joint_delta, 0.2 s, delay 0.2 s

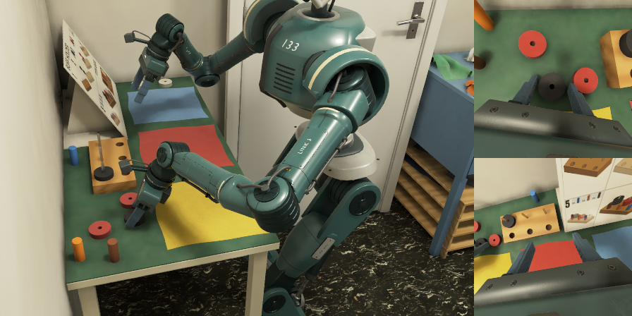R joints 32 35 -17 129 -142 115 38, 450 -241 965, 49 0 -87, 0 -100 0, 75. L joints 61 37 -83 103 -138 64 53, 514 96 801, 47 -18 -87, -34 -94 1, 61. Torso joints 368. Base. Camera 572 1035 1583, -27 -79 -55, -95 30 4

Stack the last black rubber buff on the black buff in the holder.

L500500500500500500500496 B500500500
